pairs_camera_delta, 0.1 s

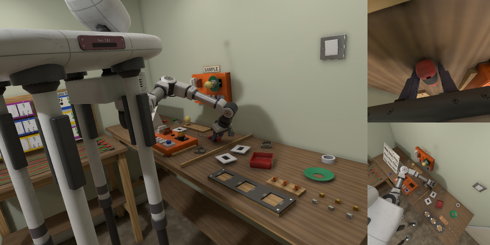R 186 92 1282, -22 70 68, -82 25 -52, 39. Base. Camera 465, -13 -96 -26

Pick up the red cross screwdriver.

position x=+0 y=+0 z=+0 grip=-19 | base forward=+0 left=+0 turn_left=+0.0
